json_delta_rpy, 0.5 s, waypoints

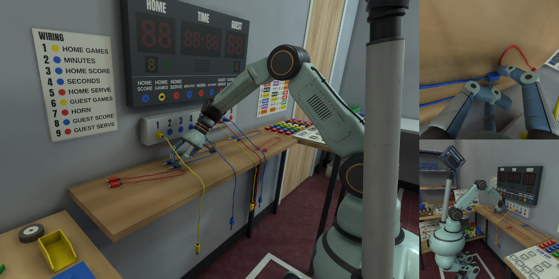R 551 153 872, 14 58 -80, 19 78 60, 39, tips 0 29 102, 23 13 147, -23 13 147. Base. Camera -92 719 1262, 62 -72 -32, -74 -67 5

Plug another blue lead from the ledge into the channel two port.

{"arm": {"position": {"x": 0.0, "y": 0.0, "z": -5.0}, "rotation": {"roll": 0.0, "pitch": -0.1, "yaw": -0.1}, "grip": 0.23, "thumb": {"thumb_x": 0.0, "thumb_y": -0.1, "thumb_z": 0.1}, "index": {"index_x": -7.0, "index_y": -4.0, "index_z": 1.0}, "middle": {"middle_x": 6.3, "middle_y": -4.0, "middle_z": 0.3}}, "base": {"forward": 0.2, "left": 0.0, "turn_left": 0.0}}
